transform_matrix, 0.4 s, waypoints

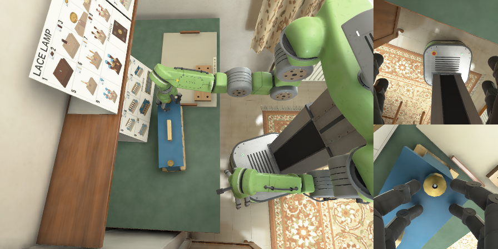R 541 -350 157, 1 0 -100, -91 -41 0, 36, tips 18 -26 146, 18 26 146, -18 26 146, -18 -26 146. L 374 120 178, 1 0 -100, 0 -100 0, 126, tips 18 74 147, 18 -74 147, -18 -74 147, -18 74 147. Base. Camera 514 168 1213, -2 -34 -94, -96 27 -8
right matrix: 0.411 -0.912 0.005 0.541 -0.912 -0.411 -0.002 -0.350 0.004 -0.004 -1.000 0.157; gripper: 0.036; thumb: 0.018 -0.026 0.146; index: 0.018 0.026 0.146; middle: -0.018 0.026 0.146; ring: -0.018 -0.026 0.146
left matrix: 1.000 0.000 0.006 0.374 0.000 -1.000 -0.003 0.120 0.006 0.003 -1.000 0.178; gripper: 0.126; thumb: 0.018 0.074 0.147; index: 0.018 -0.074 0.147; middle: -0.018 -0.074 0.147; ring: -0.018 0.074 0.147
base: 0.000 0.000 0.000

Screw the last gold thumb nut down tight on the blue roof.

right matrix: 0.610 -0.793 0.003 0.538 -0.793 -0.610 0.003 -0.352 0.000 -0.004 -1.000 0.154
left matrix: 1.000 0.000 0.007 0.374 0.000 -1.000 -0.004 0.120 0.007 0.004 -1.000 0.178
